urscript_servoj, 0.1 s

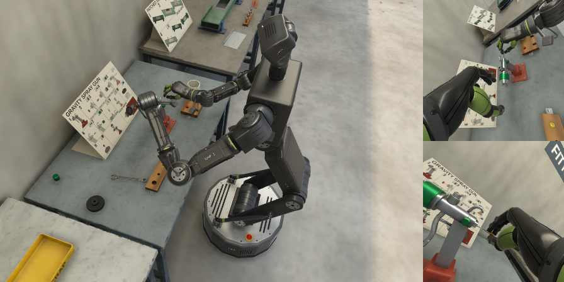R joints 25 27 -58 111 -47 -66 77, 538 -98 938, 76 -6 -65, 65 -3 76, 2, tips 15 36 124, 24 52 125, 6 54 125, -10 43 56, -22 42 51. L joints 52 36 -32 104 72 -85 -22, 505 142 1036, 13 0 -99, -41 91 -5, 62, tips 15 -8 124, 24 -85 126, 7 -86 125, -10 -40 66, -21 -39 60. Torso joints 457. Base. Camera 0 1000 2042, 16 -62 -77, -95 -31 6
servoj([0.4286, 0.4737, -1.0131, 1.9290, -0.8179, -1.1578, 1.3504]) # right
rq_move(249) # right
set_thumb([0.015, 0.036, 0.124]) # right
set_index([0.024, 0.052, 0.125]) # right
set_middle([0.006, 0.054, 0.125]) # right
set_ring([-0.010, 0.043, 0.056]) # right
set_little([-0.022, 0.042, 0.051]) # right
servoj([0.9057, 0.6305, -0.5637, 1.8101, 1.2585, -1.4907, -0.3820]) # left
rq_move(90) # left
set_thumb([0.015, -0.008, 0.124]) # left
set_index([0.024, -0.085, 0.126]) # left
set_middle([0.007, -0.086, 0.125]) # left
set_ring([-0.010, -0.040, 0.066]) # left
set_little([-0.021, -0.039, 0.060]) # left
set_torso([0.457])
set_base([0.000, 0.000, 0.0000])

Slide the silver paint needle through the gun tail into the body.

servoj([0.4309, 0.4568, -1.0169, 1.9232, -0.8226, -1.1638, 1.3431]) # right
rq_move(255) # right
set_thumb([0.015, 0.043, 0.122]) # right
set_index([0.022, 0.049, 0.123]) # right
set_middle([0.006, 0.051, 0.123]) # right
set_little([-0.021, 0.041, 0.052]) # right
servoj([0.9064, 0.6305, -0.5640, 1.8100, 1.2588, -1.4915, -0.3815]) # left
rq_move(89) # left
set_middle([0.006, -0.086, 0.125]) # left
set_little([-0.021, -0.039, 0.059]) # left
set_base([0.000, 0.000, -0.0001])
